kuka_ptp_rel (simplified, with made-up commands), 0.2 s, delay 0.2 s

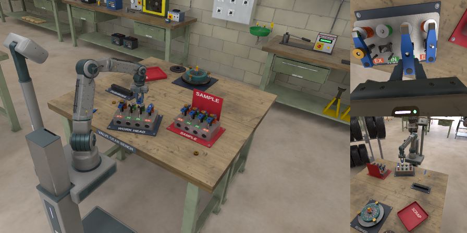R joints -36 24 -47 95 18 70 -38, 547 0 1164, -1 0 -100, 38 -92 0, 24. Torso joints 591. Base. Camera -642 -957 2050, 73 41 -55, 53 -85 6

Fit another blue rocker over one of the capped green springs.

PTP_REL {A1 0.03, A2 -0.14, A3 -0.02, A4 0.17, A5 -0.06, A6 -0.08, A7 -0.07}
GRIP(13.9)
